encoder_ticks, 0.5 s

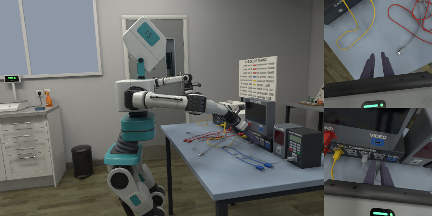R joints 87 28 -103 82 -133 48 65, 699 -117 47, 70 12 -70, 17 -98 0, 16. L joints 120 78 -110 112 97 -91 -158, 410 383 143, 10 -2 -99, -20 -98 0, 22. Torso joints 324. Base. Camera 191 -1325 444, -1 99 -15, 100 0 -5
3033,2370,876,2978,536,2590,2790,16,3414,2933,796,3327,3153,1016,253,22,324,0,0,2048

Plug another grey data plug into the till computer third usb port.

3031,2350,878,2933,571,2577,2755,0,3414,2933,796,3328,3153,1016,253,22,324,0,0,2048
